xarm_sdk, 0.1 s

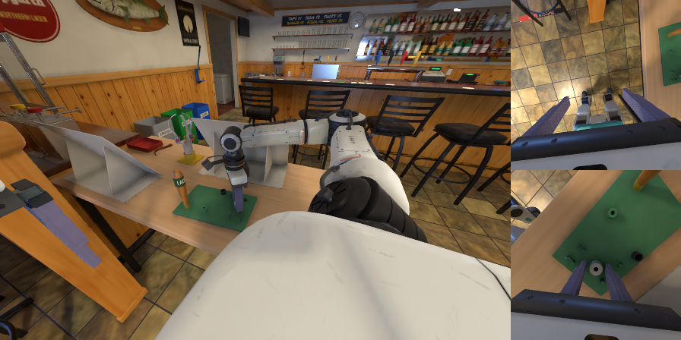R 353 -471 929, -1 0 -100, 67 -74 -1, 46. L 372 -32 1156, 0 0 -100, 0 -100 0, 128. Base. Head -66 34. Camera 106 -81 1392, 34 -75 -57, -91 -41 0
right.set_servo_cartesian([352.6, -470.7, 928.7, -179.6, 0.1, 42.3])
right.set_gripper_position(303)
left.set_servo_cartesian([371.5, -31.9, 1155.8, 180.0, 0.0, 0.1])
left.set_gripper_position(850)
base.move(0.0, 0.0, 0.0)
head.move(-65.9, 34.5)

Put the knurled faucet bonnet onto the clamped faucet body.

right.set_servo_cartesian([352.4, -470.8, 928.4, -179.6, 0.1, 42.3])
right.set_gripper_position(38)
base.move(0.1, -0.1, 0.0)
head.move(-65.8, 34.4)
